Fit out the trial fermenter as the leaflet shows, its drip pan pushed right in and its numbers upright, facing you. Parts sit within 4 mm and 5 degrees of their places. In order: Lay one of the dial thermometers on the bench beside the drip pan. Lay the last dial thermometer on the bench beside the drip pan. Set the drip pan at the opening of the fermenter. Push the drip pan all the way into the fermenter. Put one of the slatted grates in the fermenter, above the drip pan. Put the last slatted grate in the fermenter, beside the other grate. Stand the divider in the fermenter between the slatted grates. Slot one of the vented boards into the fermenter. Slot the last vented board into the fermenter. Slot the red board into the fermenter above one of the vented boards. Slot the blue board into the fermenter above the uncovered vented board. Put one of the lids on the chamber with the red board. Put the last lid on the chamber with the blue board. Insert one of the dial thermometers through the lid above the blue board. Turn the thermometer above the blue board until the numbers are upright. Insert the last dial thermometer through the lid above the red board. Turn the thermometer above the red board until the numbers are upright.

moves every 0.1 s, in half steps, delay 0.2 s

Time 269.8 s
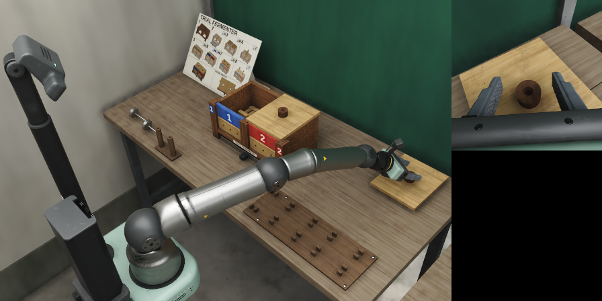C541 R634794544582554519523500403065e508736494

R500518500
R500512500
hold
hold
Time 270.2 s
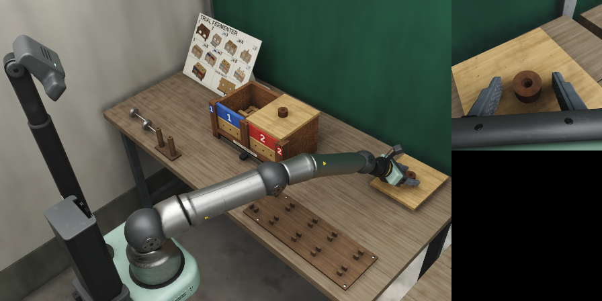C541 R634798544582554519523500403065e508740494

hold
R500500500500500500460
R500500500500500500460
R500500500500500500460
R500500500500500500490
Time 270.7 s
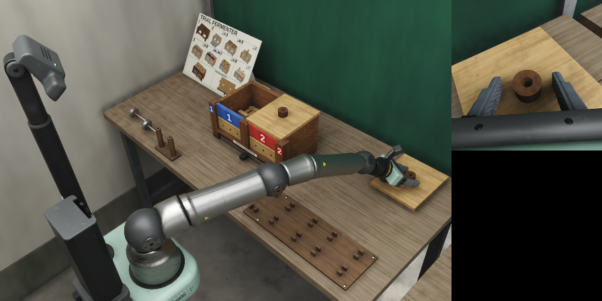C541 R634798544582554519523500403054e508740494

R500500500500500500490
R500500500500500500490
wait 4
R500474500
R497448503
R482422511
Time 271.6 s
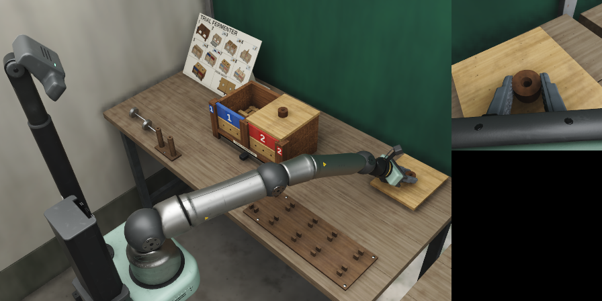C541 R634797544582554519523500403034e508739494

R463416523e479394508
R441420537500498500500e462386525
R427434544e445394543
R421442548e436406550
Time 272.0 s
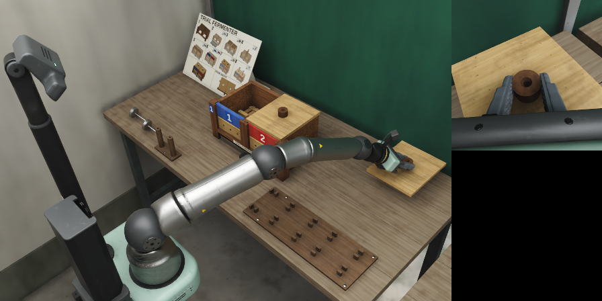C541 R626780549582554520524500403034e503718497

R421440548e435418545
R421440548e434428538
R420442549e436436530
R420442549e439442523
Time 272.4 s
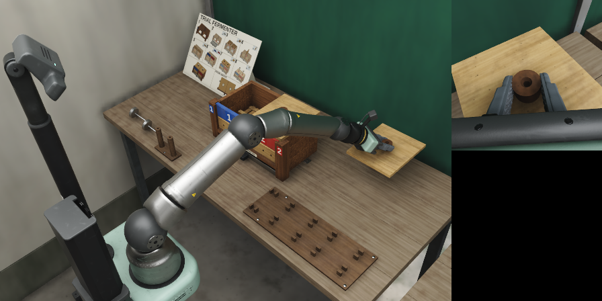C541 R609767559581554520524500403034e489699507

R421442552e442446517
R421444552e443452514
R419446551e445456510
R417448552
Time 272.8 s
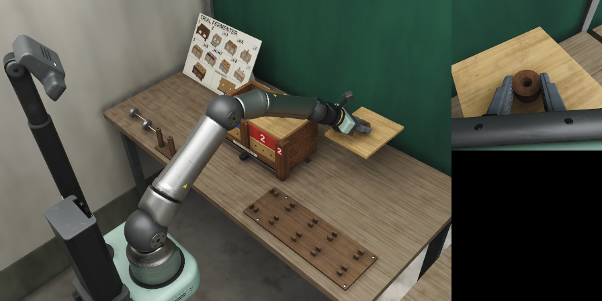C541 R591755570581554520524500403034e475687511

R416452554
R416458554
R413462555
R412468554
